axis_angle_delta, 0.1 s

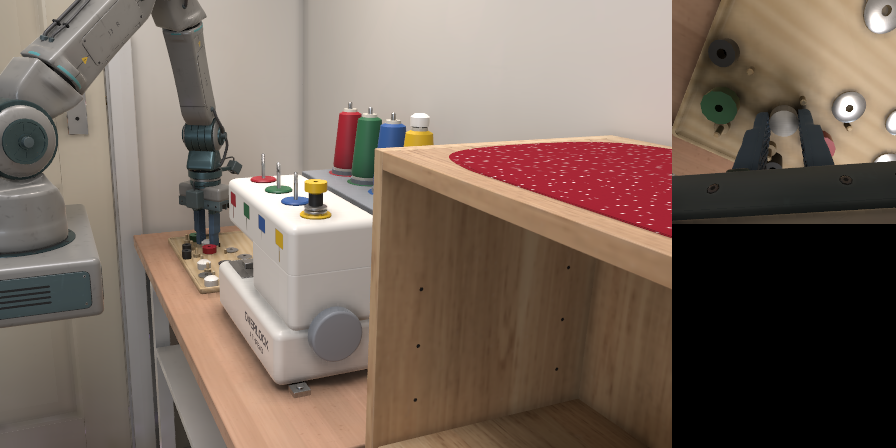R 411 271 726, 0 0 -100, 59 -81 0, 25. Camera 114 -1116 1160, 38 88 -27, 92 -39 2

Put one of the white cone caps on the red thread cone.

position: 0.1 -0.1 1.8; gripper: 0.0
